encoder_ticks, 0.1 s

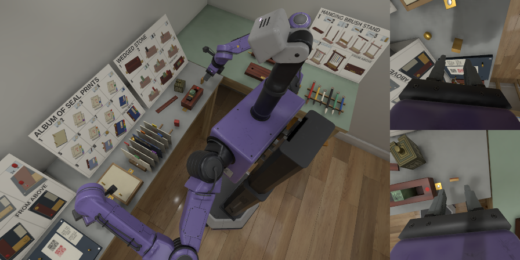R joints 135 62 41 133 61 72 35, 448 -224 85, 34 2 -94, 23 -97 6, 44. L joints 128 132 70 121 16 117 -154, 287 632 95, 20 34 -92, -97 22 -13, 44. Torso joints 657. Base. Camera -43 462 949, 31 -39 -87, -72 -69 5
3581,2749,2513,3556,2740,2869,2441,44,3509,3553,2845,3424,2233,3379,292,44,657,0,0,2048

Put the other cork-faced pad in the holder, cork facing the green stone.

3561,2715,2528,3514,2793,2879,2418,44,3509,3552,2844,3423,2233,3379,292,44,657,0,0,2048
